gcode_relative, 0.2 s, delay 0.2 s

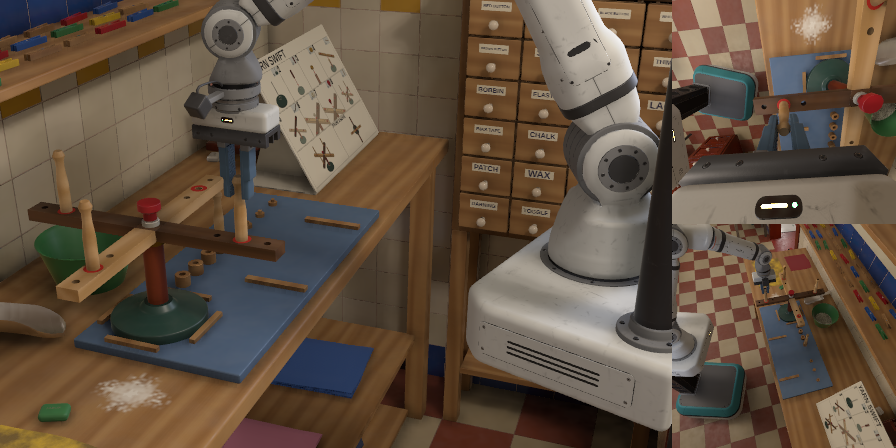R 469 306 1060, 1 0 -100, 95 30 1, 16. Base. Camera -372 1139 1539, 57 -71 -41, -78 -62 -1

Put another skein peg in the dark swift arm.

G91 G1 X0.0 Y0.0 Z0.0 A0.0 B0.0 C0.0 S38.3
